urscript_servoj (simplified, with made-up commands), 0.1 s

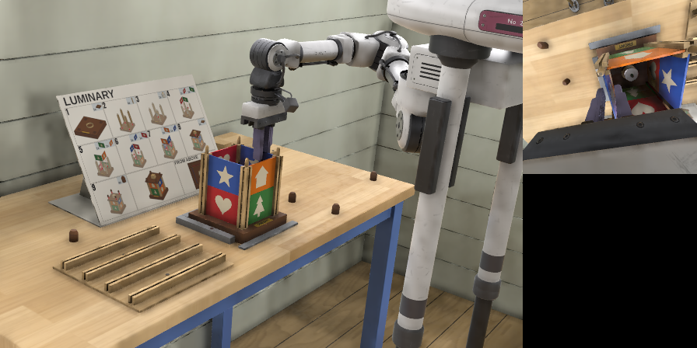R joints 45 103 -78 130 -72 90 -101, 567 135 1001, 0 0 -100, -13 99 0, 18. Torso joints 644. Base. Camera -516 1288 1509, 64 -69 -33, -71 -70 7
servoj([0.7848, 1.7997, -1.3694, 2.2680, -1.2629, 1.5746, -1.7628])
rq_move(213)
set_torso([0.644])
set_base([0.000, 0.000, 0.0000])

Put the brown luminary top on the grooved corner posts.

servoj([0.7864, 1.8195, -1.3262, 2.2504, -1.2212, 1.5988, -1.7701])
set_base([0.000, 0.000, -0.0001])
